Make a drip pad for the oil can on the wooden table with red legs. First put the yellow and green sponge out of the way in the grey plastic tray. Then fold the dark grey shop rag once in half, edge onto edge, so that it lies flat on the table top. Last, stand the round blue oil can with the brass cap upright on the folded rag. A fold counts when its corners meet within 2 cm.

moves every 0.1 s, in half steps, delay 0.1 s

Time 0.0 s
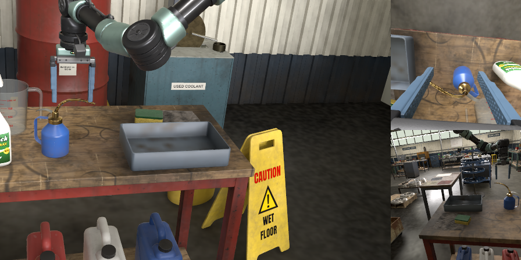C525 R434633560500600500405500469080e484574504

hold
R504492509500496500500
R509482528500490500500
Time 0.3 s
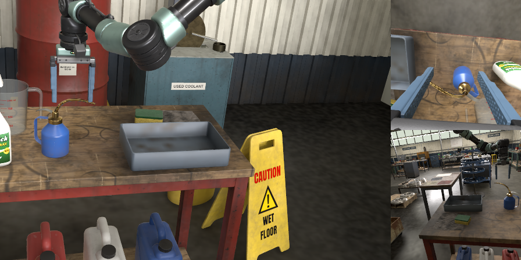C525 R435632561500600500406500467080e484574504

R518470551500482500500
R526460572500476500500e475498537
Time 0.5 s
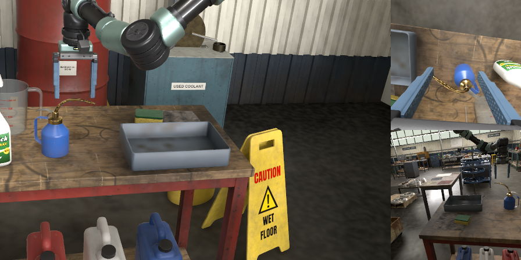C525 R437629566500600500408500462080e482574507

R532460585500468500500e463486541
R538466593500464500500e456478545
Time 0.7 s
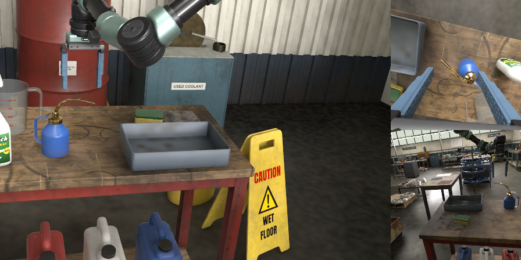C525 R441624578500600500414500448080e478573511

R543480597500460500500e460480555
R547494599502456499500e465484561
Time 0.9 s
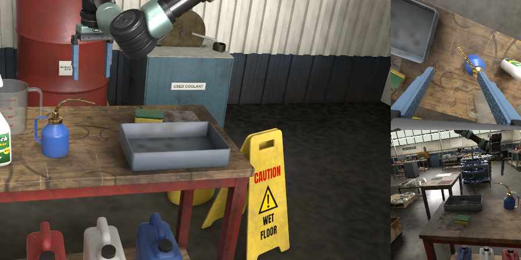C525 R445622586500600499421499439080e474570518

R549504598502454499500e478498569
R550510597500454500500e492514579
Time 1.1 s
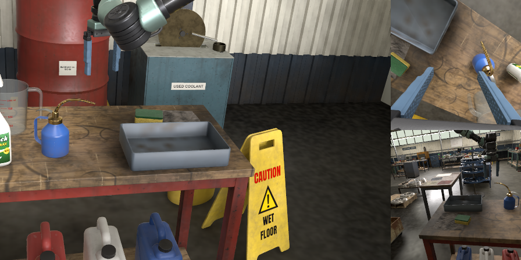C525 R451622597500600500433500426080e471570525

R550516597500454500500e502518584
R550516597503456500500e507516583
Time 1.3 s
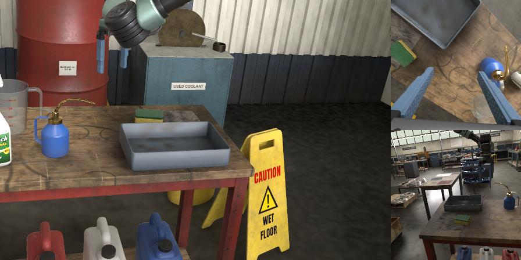C525 R456624608500600499446499416080e471572535

R550516597503456500500e510512584
R549516595500456500500e515506587
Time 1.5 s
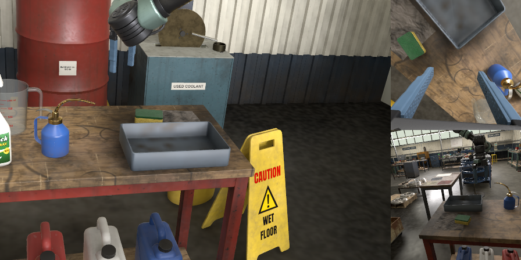C525 R463626621500600500465500406080e472573544

R550516597500456500500e519502589
R550516597501456502500e522498587
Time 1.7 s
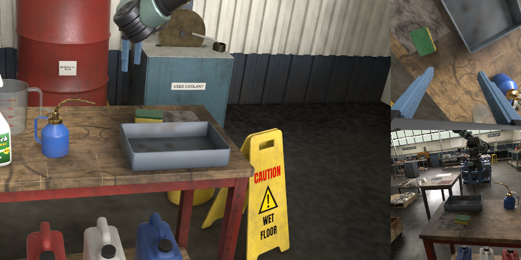C525 R468628629500600499477499403080e474573555

R548516593503458500500e527494584
R545514586503460500500e528488578
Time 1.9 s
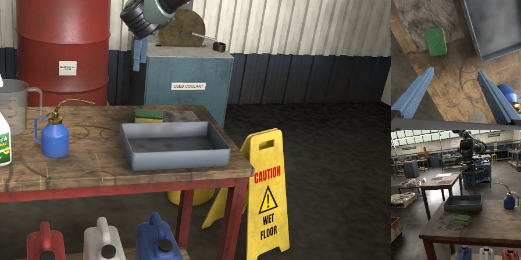C525 R473630639500600499493499400080e477572564

R536510570503468500500
R524506549501478502500
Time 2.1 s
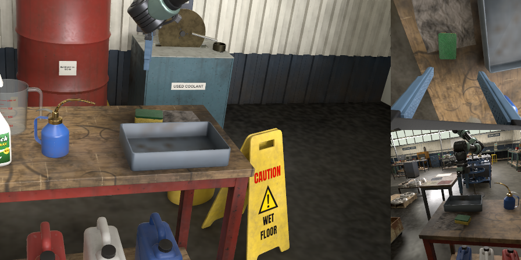C525 R478631647500600499506499400080e480571572

R511504526500488500500
R504502509502496499500
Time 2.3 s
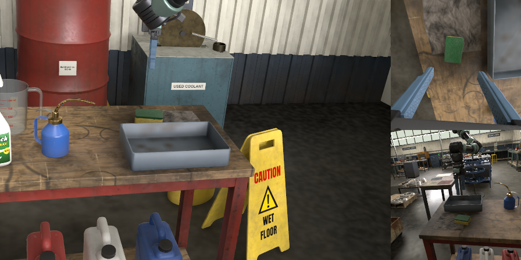C525 R479631651500600499512499401080e482570575

hold
hold
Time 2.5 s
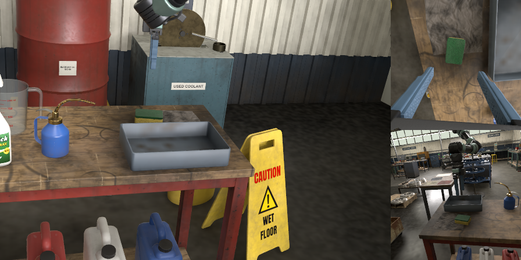C525 R479631651500600500512500401080e482570575

hold
R500504500
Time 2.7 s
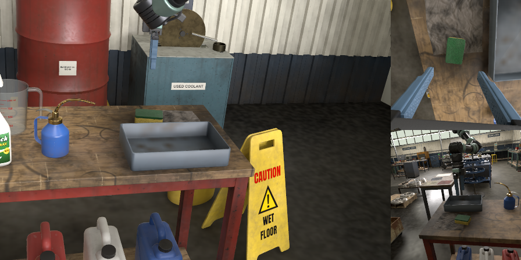C525 R479631650500600500512500401080e482570575

R500514500e500514500
R500530500e500530500
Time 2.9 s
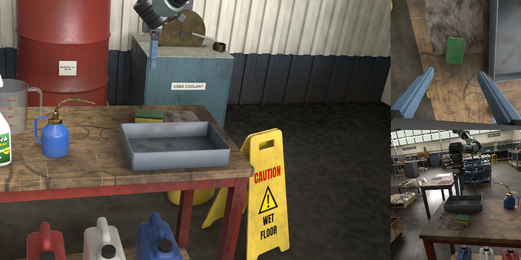C525 R479634650500600500512500401080e482571575

R500542500e500540500
R500550500e503544500
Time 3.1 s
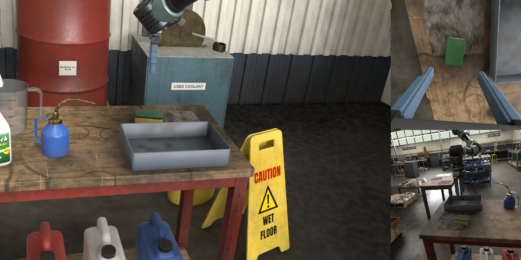C525 R479639651500600500512500401080e482575575

R500546500e502542499
R500540500e500540500
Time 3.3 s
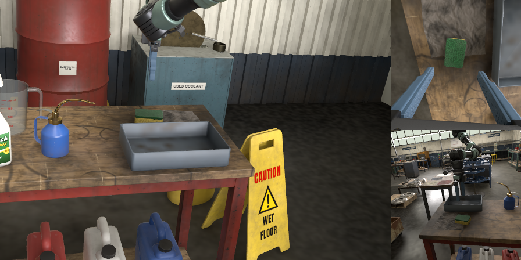C525 R479643650500600500512500401080e482580575

R500538500e500540500
R500540500e500540500
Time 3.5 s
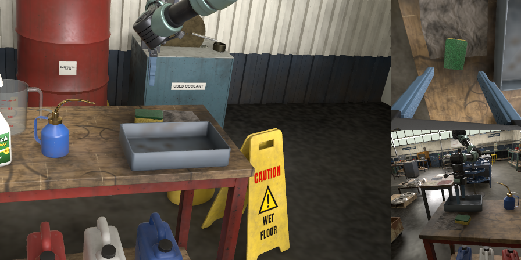C525 R479649650500600500512500401080e482585575

R500538500e500540500
R500538500e500540500
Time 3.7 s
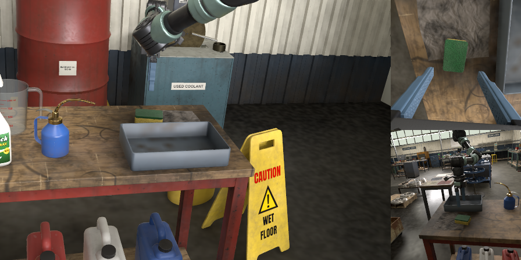C525 R479652650500600500512500401080e482589575

R500538500e500538500
R500538500e498536501
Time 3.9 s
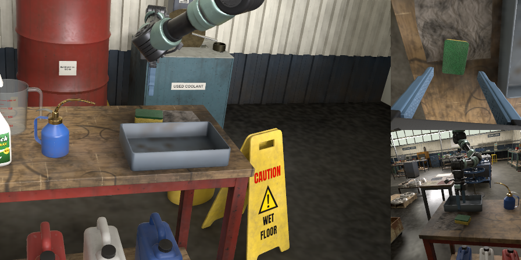C525 R480657650500600500512500401080e482594575

R500532500e497536500
R499522498e497534500
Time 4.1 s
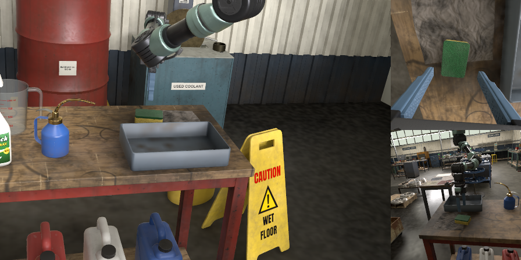C525 R480660650500600500512500401080e482598575

R500510500e497518500
hold
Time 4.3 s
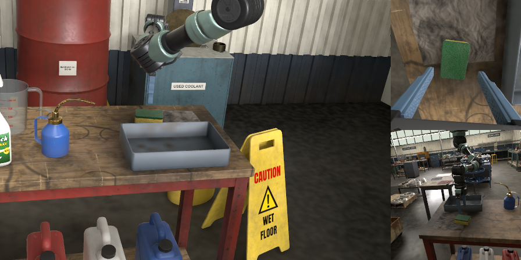C525 R479661650500600500512500401080e482600575

hold
R500502500
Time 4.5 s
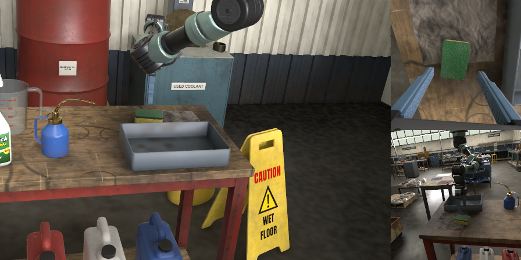C525 R479661650500600500512500401080e482600575

hold
R500504500
R501516502
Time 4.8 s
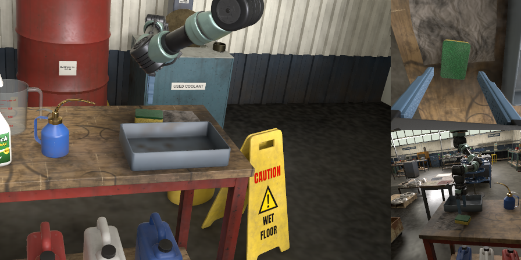C525 R479661650500600500512500401080e482600575

R501530502500502500500
R502548503500504500500
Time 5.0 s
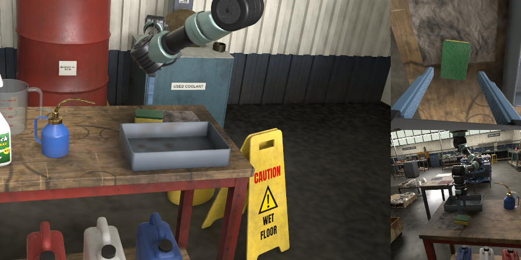C525 R480665651500600500511500401080e483601575

R502558503500504500500
R502558503
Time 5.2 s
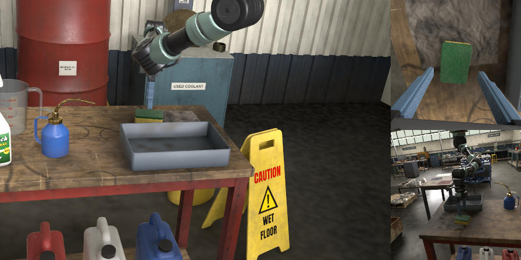C525 R480671651500600500510500400080e484602576

R501552502
R498542501
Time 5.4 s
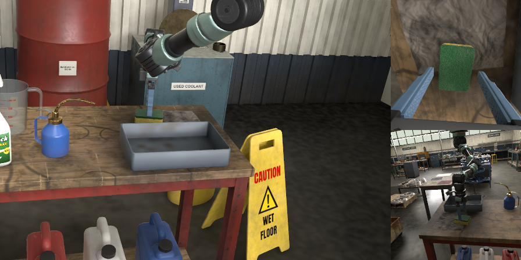C525 R480677651500600499509499400080e486603577

R500532500
R500518500
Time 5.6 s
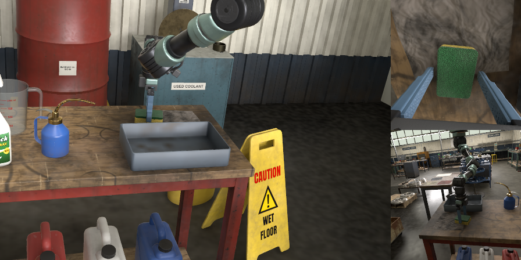C525 R480680651500600500509500400080e488604578

hold
hold
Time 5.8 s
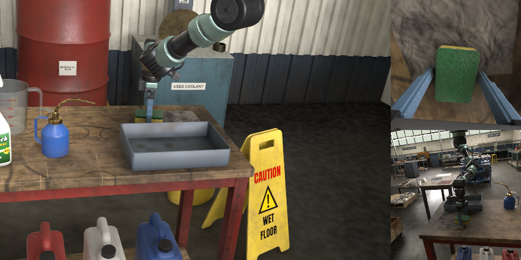C525 R480682651500600500509500400080e488604578

R500500500500500500472
hold
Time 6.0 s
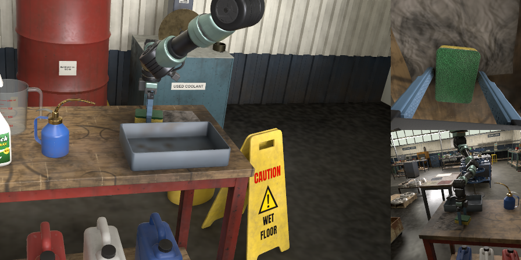C525 R480681651500600500509500400080e488604578

hold
hold
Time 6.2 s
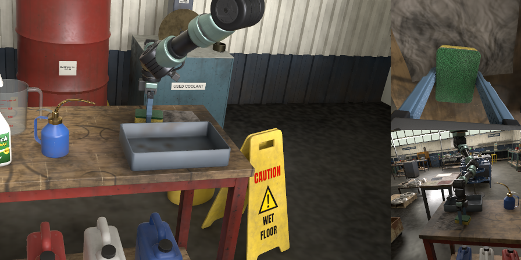C525 R480682651500600500509500400054e488604578

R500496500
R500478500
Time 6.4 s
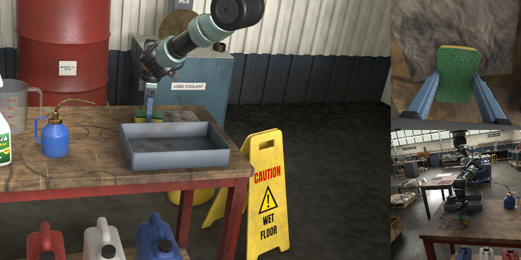C525 R480681651500600500509500400053e488604578

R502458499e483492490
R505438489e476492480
